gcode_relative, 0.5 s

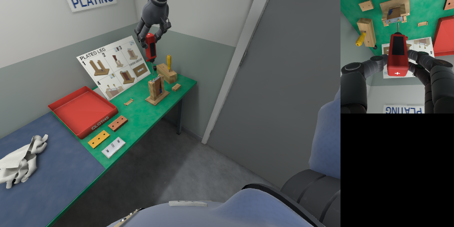R 801 -46 376, 43 23 -87, -46 89 1, 36, tips 0 -29 176, 15 30 178, -15 30 178. Base. Camera 133 -19 619, 64 -12 -76, -18 -98 0

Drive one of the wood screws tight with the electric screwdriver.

G91 G1 X-1.4 Y1.4 Z-10.2 A0.0 B0.0 C0.0 S21.5
